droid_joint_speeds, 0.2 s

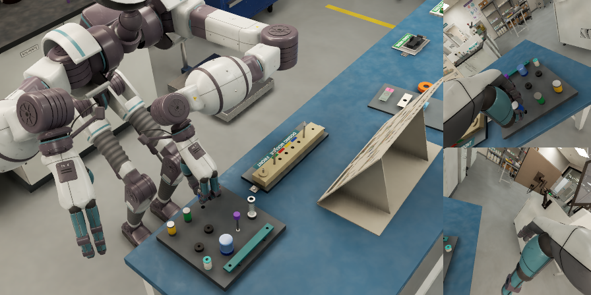R joints 125 74 -54 100 -114 101 -134, 703 -564 296, 0 1 -100, 86 -50 -1, 119, tips 21 -14 152, 30 130 154, 6 130 155. L joints 127 7 -86 104 56 -95 92, 672 -232 73, -1 -1 -100, -100 4 1, 10, tips 22 -41 152, 34 -73 155, 9 -71 154. Torso joints 293. Base. Camera 1399 -837 1116, -53 51 -68, 74 67 -7

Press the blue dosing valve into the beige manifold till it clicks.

[0.03, -0.02, 0.01, -0.01, 0.00, 0.03, -0.01, 0.00, 0.000, 0.000, 0.000, 0.000, 0.000, 0.000, 0.000, 0.000, 0.000, 0.17, 0.21, 0.13, 0.12, 0.20, -0.05, -0.13, 1.00, -0.001, -0.021, -0.008, 0.000, 0.015, -0.007, 0.000, 0.011, -0.003, -0.013, 0.000, 0.000, 0.00]
